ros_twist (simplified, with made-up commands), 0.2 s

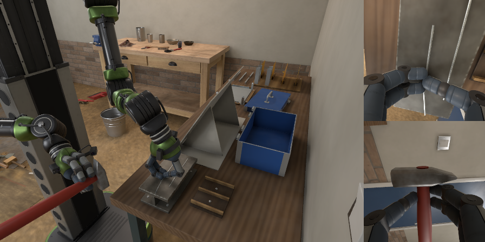R 402 -228 160, 96 -27 10, -8 10 99, 14, tips 0 -17 145, 12 14 145, -12 14 146. L 501 -46 59, -10 -1 -100, 99 10 -10, 0, tips 0 6 128, 12 -5 131, -12 -5 131. Base. Camera 802 -466 551, -42 76 -50, 88 48 -2

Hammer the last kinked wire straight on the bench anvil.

right_twist: {linear: {x: 0.002, y: -0.001, z: -0.001}, angular: {x: 0.00, y: 0.00, z: 0.00}}
right_gripper: {position: 0.000}
right_thumb: {thumb_x: 0.000, thumb_y: 0.000, thumb_z: 0.000}
right_index: {index_x: 0.000, index_y: 0.000, index_z: 0.000}
right_middle: {middle_x: 0.000, middle_y: 0.000, middle_z: 0.000}
left_twist: {linear: {x: -0.001, y: -0.010, z: 0.071}, angular: {x: 0.00, y: 0.00, z: 0.00}}
left_gripper: {position: 0.000}
left_thumb: {thumb_x: 0.000, thumb_y: -0.005, thumb_z: -0.009}
left_index: {index_x: 0.000, index_y: 0.005, index_z: -0.007}
left_middle: {middle_x: 0.000, middle_y: 0.005, middle_z: -0.005}
cmd_vel: {linear: {x: 0.000, y: 0.000}, angular: {z: 0.00}}
